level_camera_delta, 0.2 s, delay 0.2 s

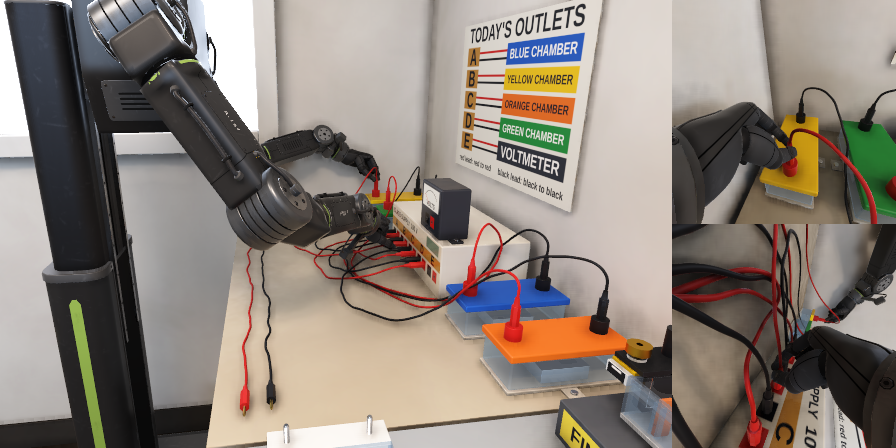R 128 369 1030, 77 59 25, -31 0 95, 0, tips 15 34 103, 21 43 105, 6 38 53, -9 36 47, -18 35 43. L 117 291 1403, 50 76 -41, -74 13 -66, 0, tips 15 -33 104, 13 -49 106, 6 -38 54, -9 -36 48, -18 -35 44. Base. Camera 410, 0 30 95, 100 0 0

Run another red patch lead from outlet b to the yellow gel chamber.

R500500500500500500506t498491501i493510500m500499509r501498506l500499505 L500500500500500500500t500502500i500499500m500500500r500500500l500500500 B500500500
